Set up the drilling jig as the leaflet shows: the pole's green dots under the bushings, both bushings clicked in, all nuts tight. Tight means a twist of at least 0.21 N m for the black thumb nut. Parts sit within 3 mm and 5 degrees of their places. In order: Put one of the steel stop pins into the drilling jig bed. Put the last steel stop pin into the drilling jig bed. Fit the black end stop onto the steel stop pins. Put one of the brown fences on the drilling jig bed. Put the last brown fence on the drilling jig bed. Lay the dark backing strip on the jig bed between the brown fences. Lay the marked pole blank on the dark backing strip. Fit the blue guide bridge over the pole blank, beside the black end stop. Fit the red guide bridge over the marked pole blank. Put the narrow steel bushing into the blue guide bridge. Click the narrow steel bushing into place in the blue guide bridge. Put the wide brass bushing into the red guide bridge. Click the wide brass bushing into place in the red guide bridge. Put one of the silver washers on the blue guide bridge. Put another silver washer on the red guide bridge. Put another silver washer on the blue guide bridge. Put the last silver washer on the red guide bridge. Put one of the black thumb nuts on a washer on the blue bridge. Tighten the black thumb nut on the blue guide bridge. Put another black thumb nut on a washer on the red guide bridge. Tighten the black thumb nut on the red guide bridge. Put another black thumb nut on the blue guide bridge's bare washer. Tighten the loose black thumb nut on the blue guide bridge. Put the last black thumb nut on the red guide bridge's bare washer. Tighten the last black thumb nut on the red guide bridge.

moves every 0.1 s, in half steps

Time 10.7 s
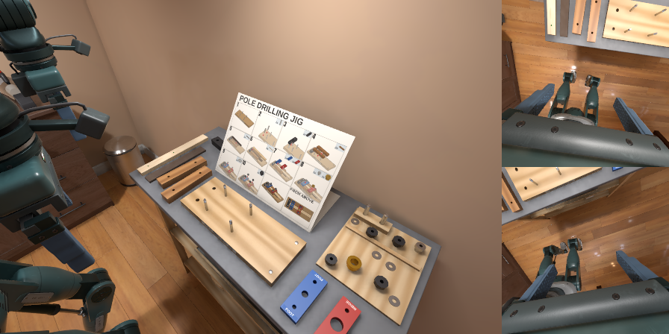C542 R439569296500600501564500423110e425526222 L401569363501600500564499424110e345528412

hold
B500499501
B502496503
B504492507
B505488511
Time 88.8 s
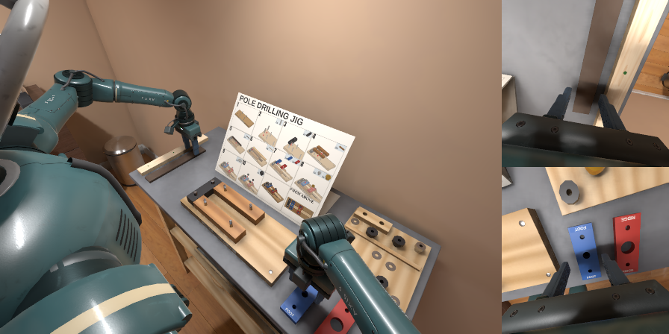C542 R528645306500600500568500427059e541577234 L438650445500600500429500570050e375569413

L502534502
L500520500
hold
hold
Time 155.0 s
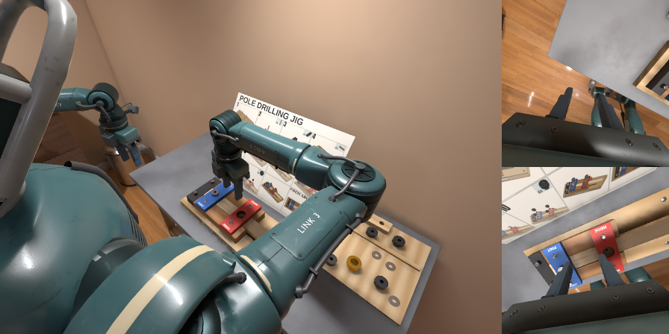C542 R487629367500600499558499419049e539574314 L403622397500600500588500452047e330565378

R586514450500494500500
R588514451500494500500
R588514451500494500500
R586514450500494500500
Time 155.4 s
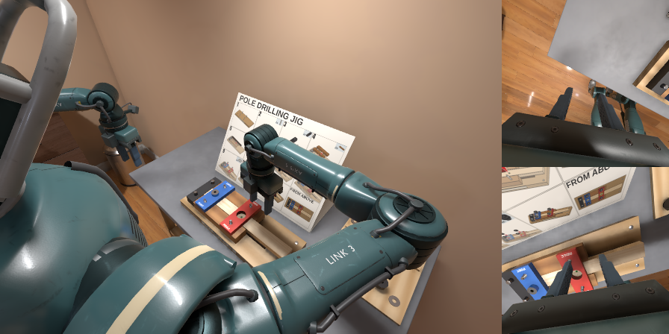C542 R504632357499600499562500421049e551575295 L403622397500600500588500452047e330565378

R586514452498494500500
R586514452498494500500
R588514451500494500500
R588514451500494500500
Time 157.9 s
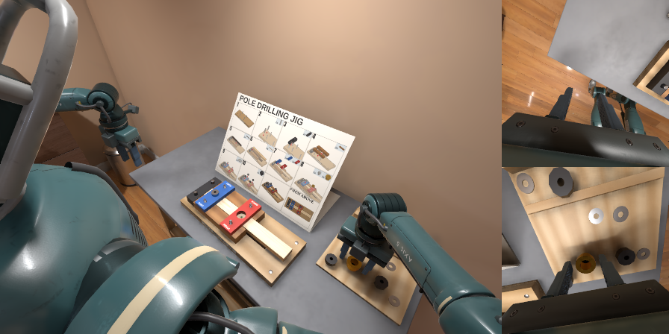C542 R563650322500600500571500430049e557575251 L403622397500600500588500452047e330565378

R500500500500500500460
R500500500500500500460
R500500500500500500461
hold
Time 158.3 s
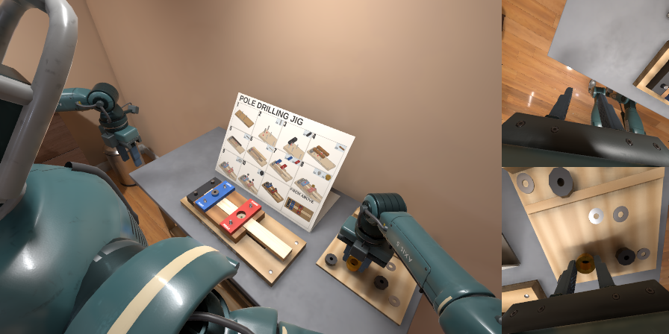C542 R563650322500600500571500430032e557575251 L403622397500600500588500452047e330565378

hold
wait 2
R500474500
R493446503
R470434514
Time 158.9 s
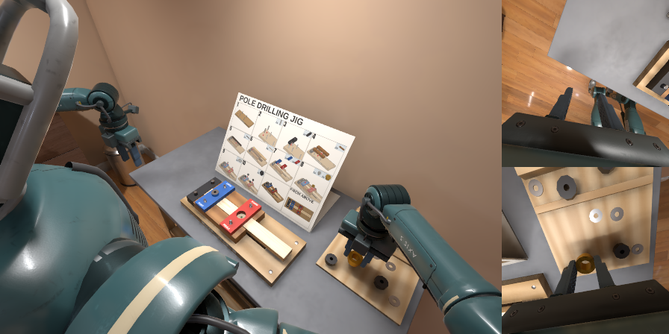C542 R562644322500600500571500430032e557574250 L403622397500600500588500452047e330565378

R444438524
R424456535
R411478539498500500500
R407488541e505496561
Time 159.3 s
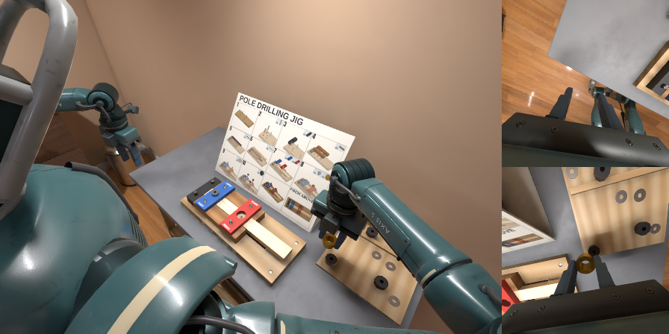C542 R544634331500600499571500430032e558573257 L403622397500600500588500452047e330565378

R407488543
R407488541
R407488541
R409488543
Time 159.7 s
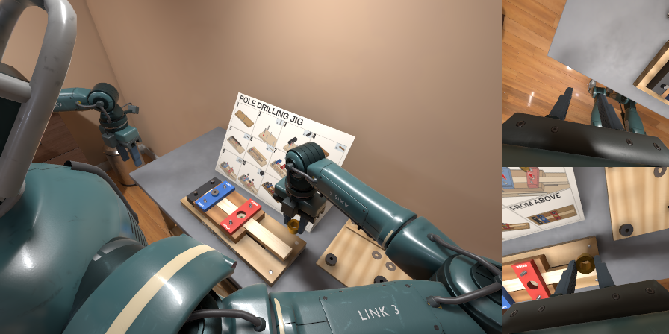C542 R525632339500600499571500430032e558573273 L403622397500600500588500452047e330565378

R409488543
R407488541
R407486541
R409488541e465492588
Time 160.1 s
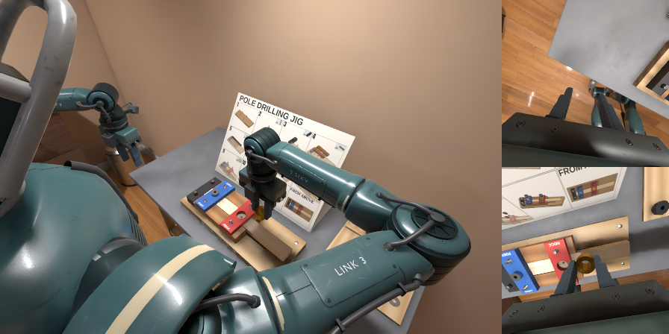C542 R502629350500600499571500430032e553574292 L403622397500600500588500452047e330565378

R413492539
R437508529
R465524517
R485520506
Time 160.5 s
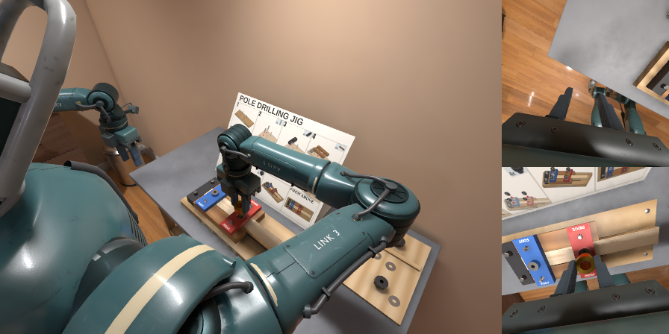C542 R490632356499600499571500430032e546574306 L403622397500600500588500452047e330565378

hold
R500500500
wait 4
R500500500
hold
hold
R502512500
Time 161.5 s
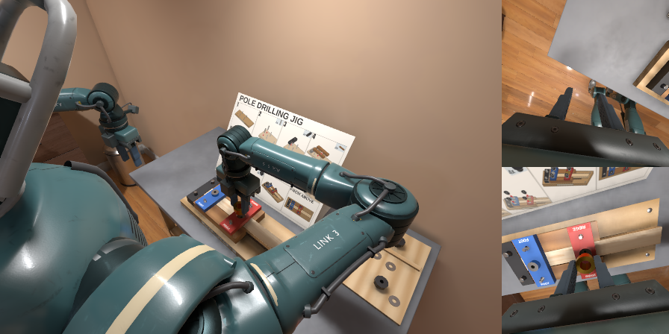C542 R490632356499600499571500430032e545575306 L403622397500600500588500452047e330565378

R504522503
R504520503
R502514500
R500510500
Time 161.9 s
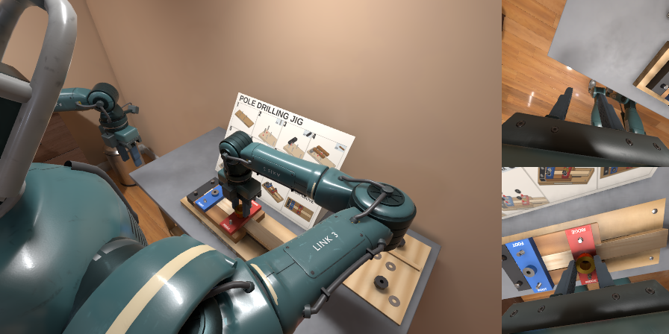C542 R491636356499600499571500430032e545577306 L403622397500600500588500452047e330565378

R500508500
hold
R498502500
hold
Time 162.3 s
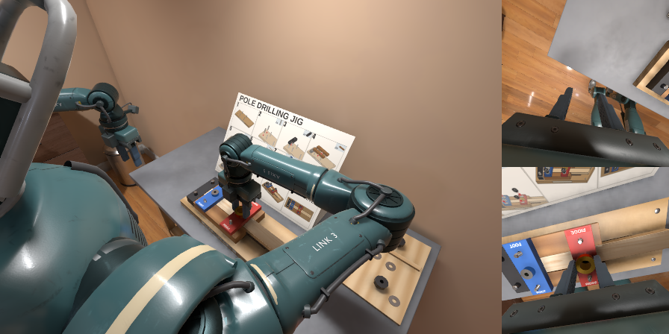C542 R490637356499600499571500430032e545578306 L403622397500600500588500452047e330565378

hold
R500506500
R500512500
hold
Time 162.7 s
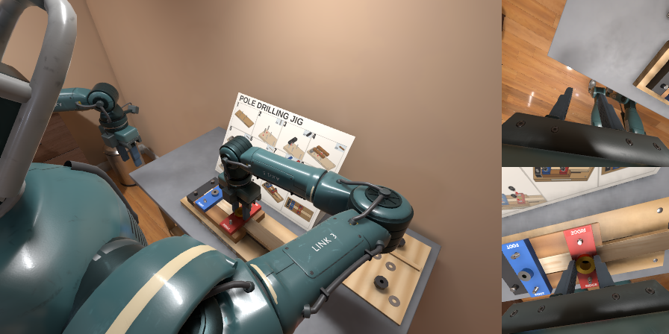C542 R490639356499600499571500430032e545578306 L403622397500600500588500452047e330565378

R500502500
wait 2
R500502500500500500510
R500502500500500500508
hold
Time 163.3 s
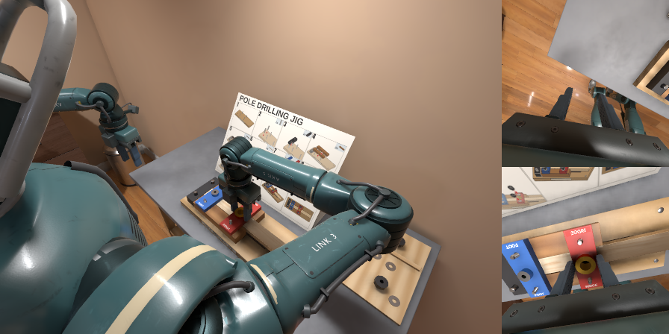C542 R490639356499600499571500430041e545579306 L403622397500600500588500452047e330565378

hold
hold
hold
R500486500
R500476498
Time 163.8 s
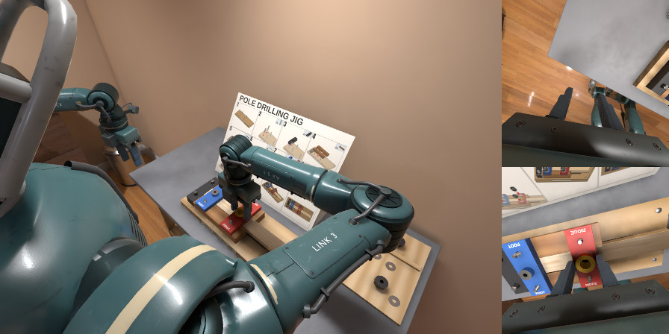C542 R490638356499600499571500430040e545578306 L403622397500600500588500452047e330565378

R500484498
hold
R500500500
hold
R500500500500500500481
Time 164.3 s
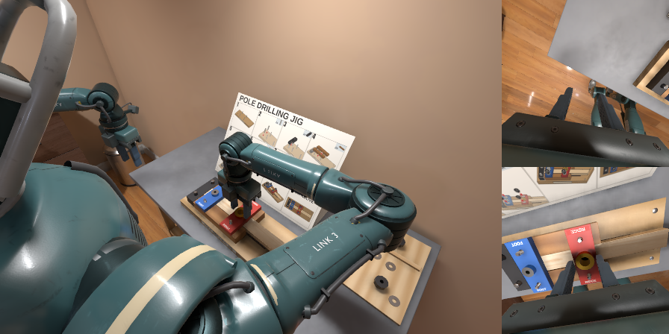C542 R490636356499600499571500430040e545577306 L403622397500600500588500452047e330565378

hold
hold
hold
hold
hold
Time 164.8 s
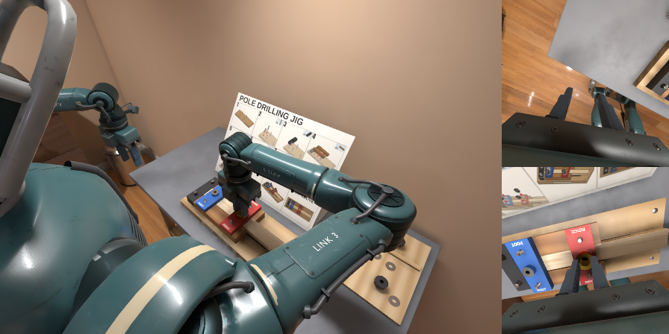C542 R490636356499600499571500430021e545577306 L403622397500600500588500452047e330565378

R500508500
R500518500
R500522500
R500530500
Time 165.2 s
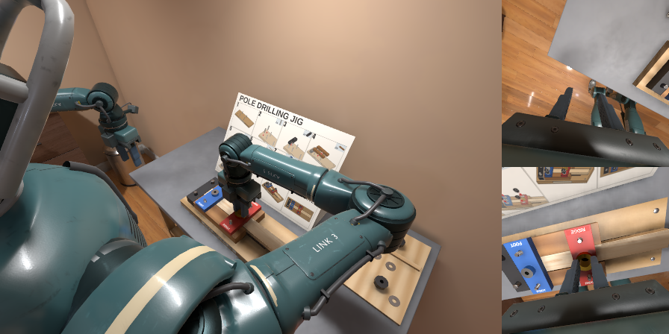C542 R490637356500600500571500430021e545577305 L403622397500600500588500452047e330565378

R500530500
R498530500
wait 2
R498522500
R498512500
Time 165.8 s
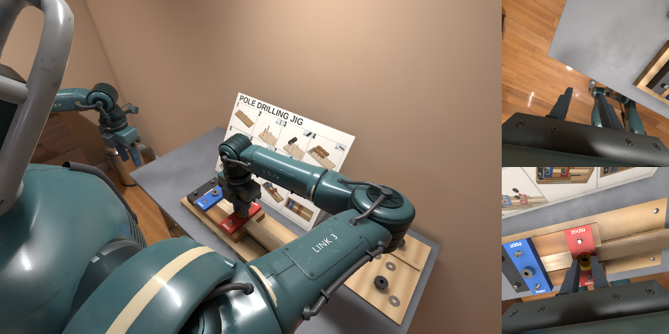C542 R491637356500600500571500430021e545578306 L403622397500600500588500452047e330565378

R498504500
R498498500
R498496500
hold
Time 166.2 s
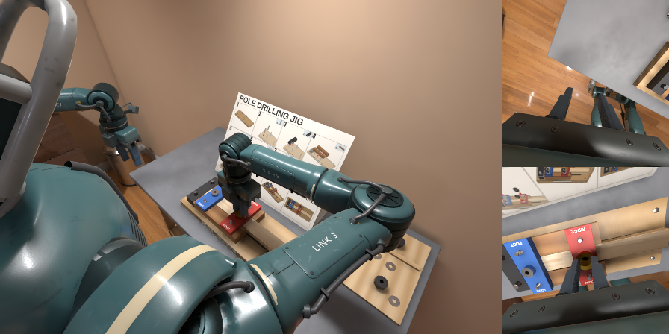C542 R490637356499600499571500430021e545577306 L403622397500600500588500452047e330565378

hold
hold
R500500500500500500522
hold
hold
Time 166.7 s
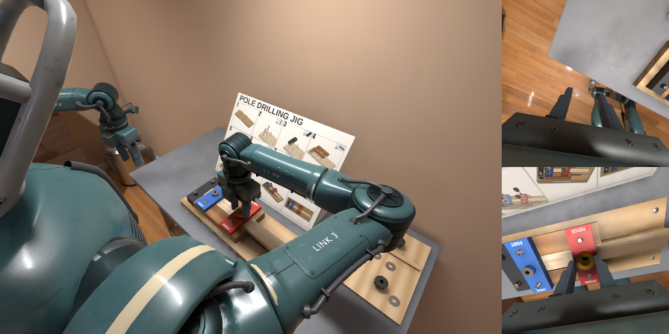C542 R490637356499600499571500430034e545577306 L403622397500600500588500452047e330565378

hold
hold
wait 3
R500510500
R500518500
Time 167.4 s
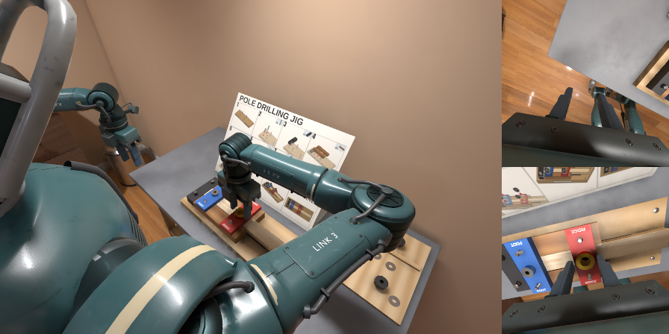C542 R490637356499600499571500430043e545578306 L403622397500600500588500452047e330565378

R500514500
hold
hold
R500500500502500500460
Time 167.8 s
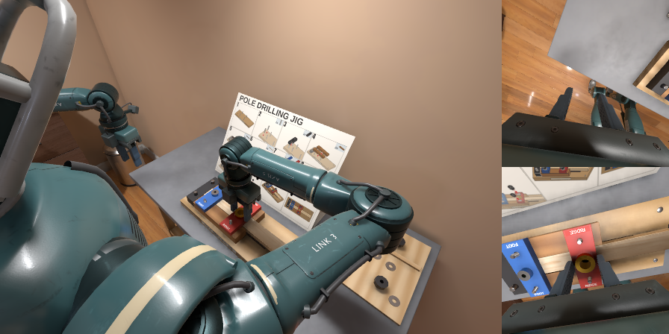C542 R490639356499600499571500430043e545579306 L403622397500600500588500452047e330565378

R500500500500500500460
R500500500500500500460
hold
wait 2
R502496500
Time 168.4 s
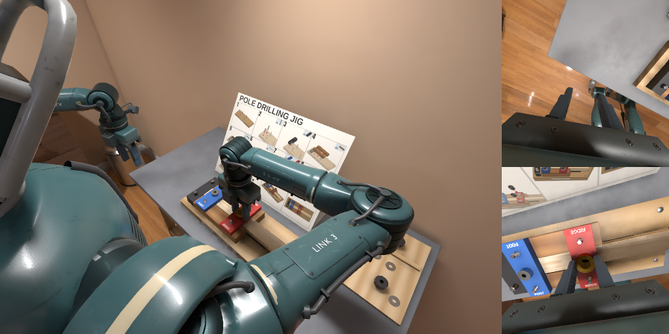C542 R490639356499600500571500430032e545579305 L403622397500600500588500452047e330565378

R502494500
R500494500
hold
hold
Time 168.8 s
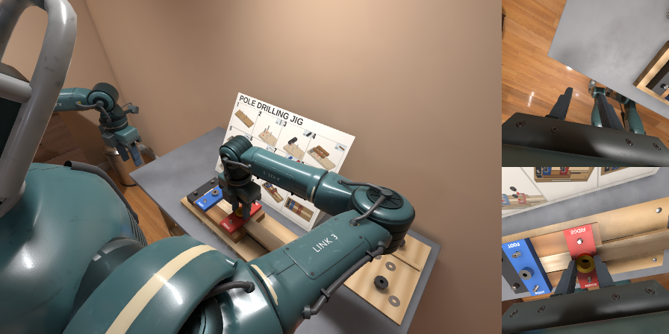C542 R490638356499600500571500430032e545578305 L403622397500600500588500452047e330565378

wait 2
R500504500
R498508500
hold
R500502500
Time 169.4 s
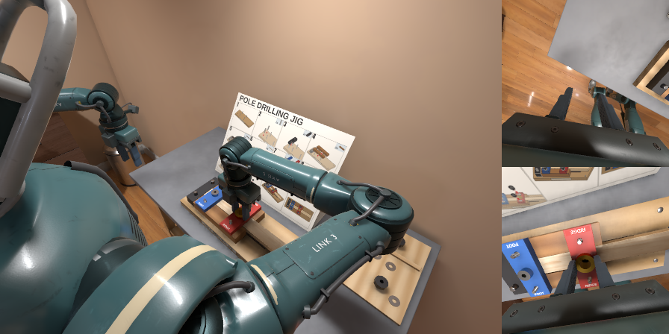C542 R490639356499600500571500430032e545579305 L403622397500600500588500452047e330565378

hold
hold
R500502500500500500512
hold
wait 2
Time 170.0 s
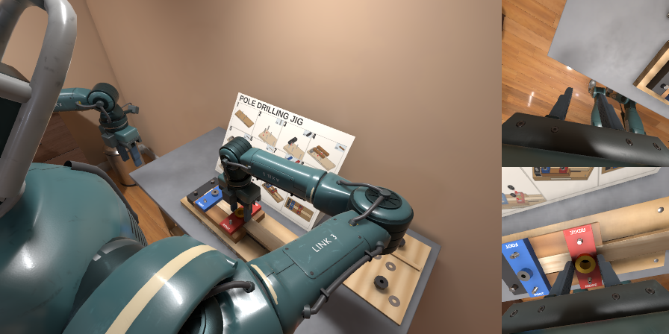C542 R490639356500600500571500430044e545579305 L403622397500600500588500452047e330565378

hold
hold
R504476499500500500494
R515454494
R547462483
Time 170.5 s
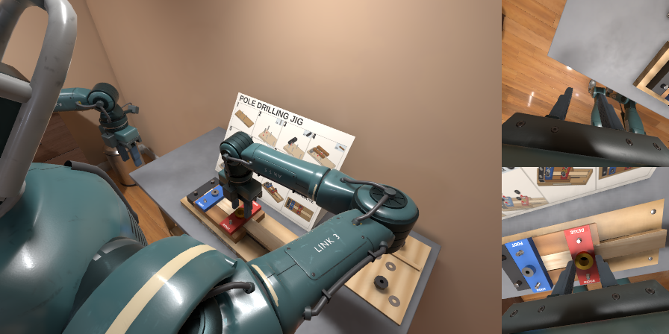C542 R491636356499600500571500430038e546576304 L403622397500600500588500452047e330565378

R579482471
R594494468
R596498466
R594500466
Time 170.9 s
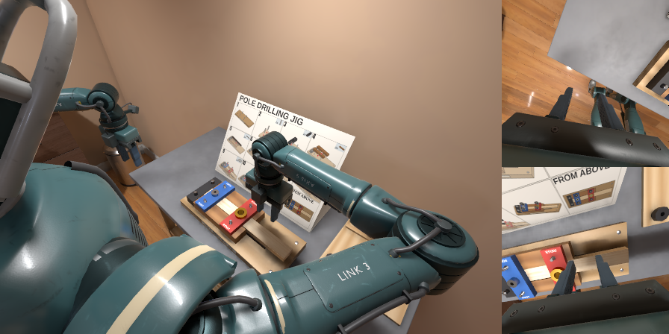C542 R511632348499600500571501430038e554574287 L403622397500600500588500452047e330565378

R594500466
R594500468e515488427
R596502468
R597502472
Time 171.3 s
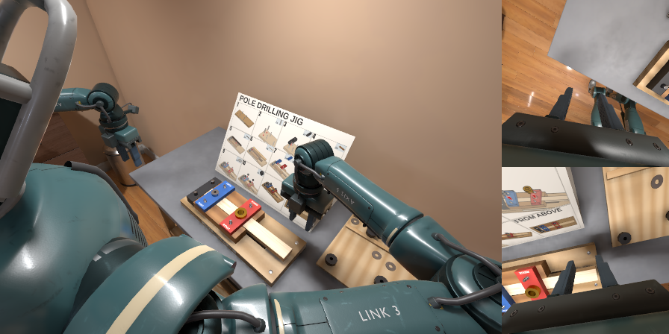C542 R530632341499600500571501430038e558572270 L403622397500600500588500452047e330565378

R598506480
R597514499500500498500
R594520518
R587526539
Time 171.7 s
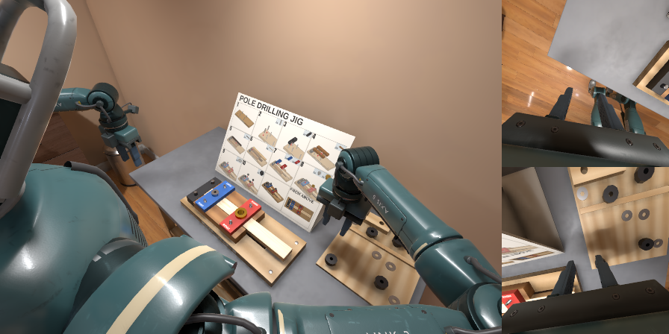C542 R554635339500600500571500430038e558573265 L403622397500600500588500452047e330565378

R578532556
R571534565
R565534566
R552528556
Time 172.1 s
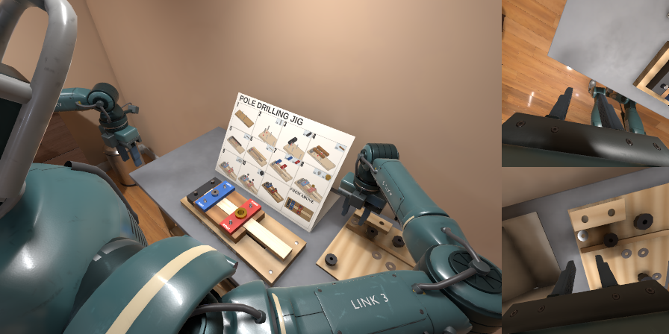C542 R571642352499600500571500430038e556577280 L403622397500600500588500452047e330565378

R536520542
R519510523
hold
hold
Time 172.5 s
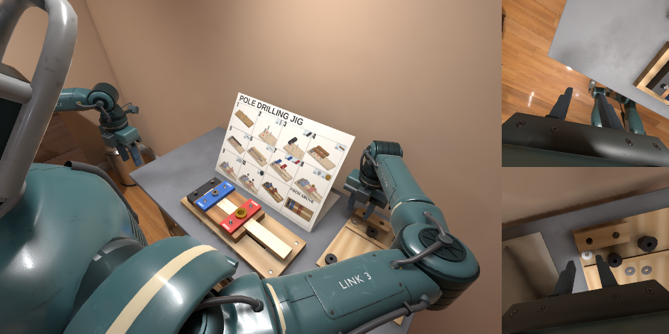C542 R576645357500600500571500430038e554578287 L403622397500600500588500452047e330565378

R498500502
hold
hold
hold
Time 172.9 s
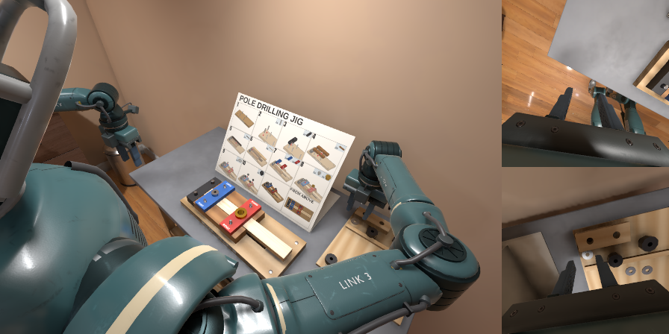C542 R576645357500600500571500430038e554578287 L403622397500600500588500452047e330565378

R502520498
R505540497
R503544496e497508506
R500536498e497508506
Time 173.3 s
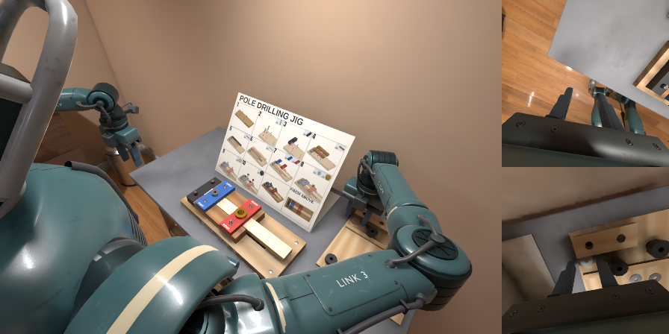C542 R576652357500600500571500430038e554580287 L403622397500600500588500452047e330565378

R502518498
R500508498
R500502500
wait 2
R500500500
R500498500500500500462
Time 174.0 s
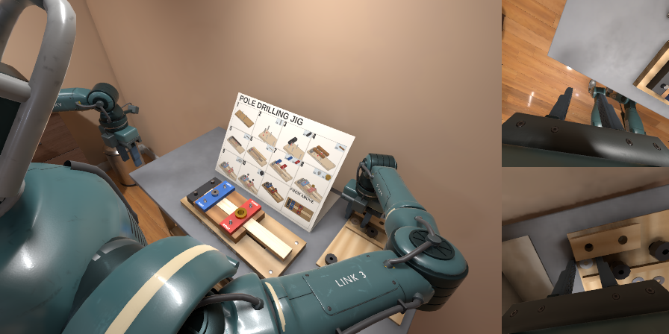C542 R576654357500600500571500430038e553581288 L403622397500600500588500452047e330565378

hold
hold
R500500500
hold
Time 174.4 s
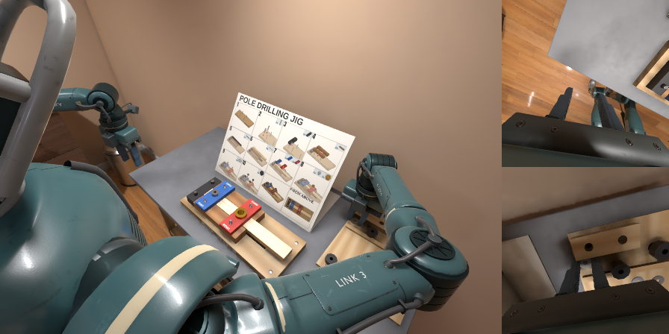C542 R576654357500600500571500430021e553581288 L403622397500600500588500452047e330565378

hold
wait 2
R500472500
R498442498
R490420488
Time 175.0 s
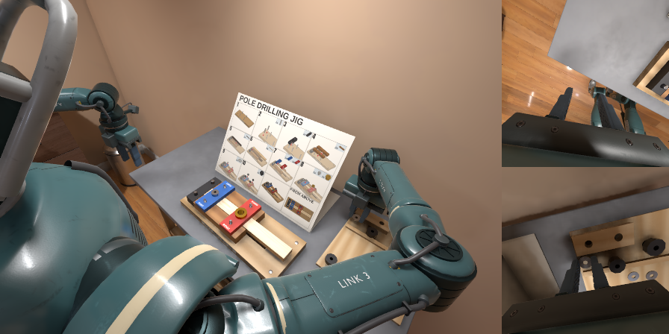C542 R576649357500600500571500430021e554579286 L403622397500600500588500452047e330565378

R475414476
R454428459
R433450449
R417468461
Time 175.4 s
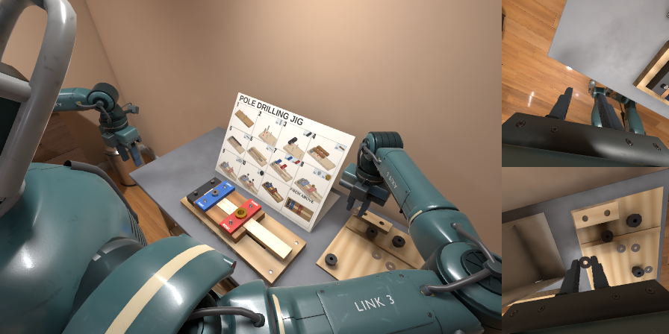C542 R566632349501600501571500430021e557572274 L403622397500600500588500452047e330565378

R404480481
R401490509
R402496532
R402500544e488498563
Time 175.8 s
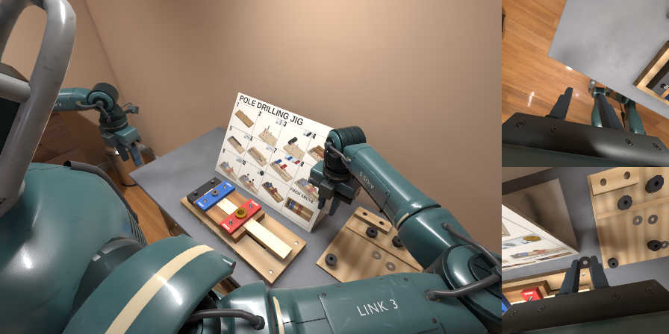C542 R545629350501600500571500430021e557572276 L403622397500600500588500452047e330565378

R404500546e486494565
R404500544
R406500545
R406500546
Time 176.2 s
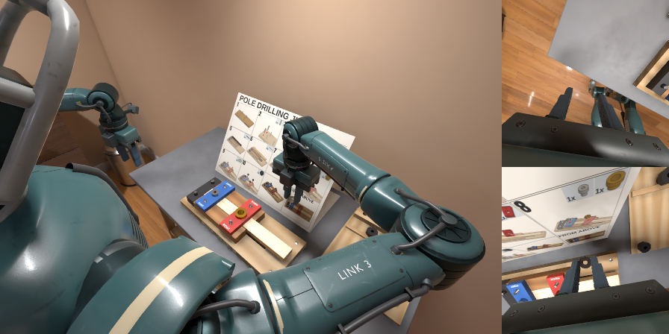C542 R524628360500600500571500430021e553571292 L403622397500600500588500452047e330566378

R406502545
R406500545
R404500544
R406500545
